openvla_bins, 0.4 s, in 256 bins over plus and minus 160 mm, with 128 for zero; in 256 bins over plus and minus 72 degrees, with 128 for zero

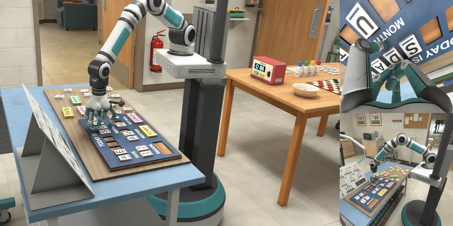R -304 57 1524, -7 92 37, -89 11 -45, 51, tips 0 -48 147, -20 7 93, 15 22 147, -15 21 147, 13 4 122. Base. Camera 684, 7 -93 -37

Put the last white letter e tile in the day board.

122 106 134 128 128 128 82 128 128 128 128 128 128 129 128 128 128 128 128 128 128 128 128 128 128
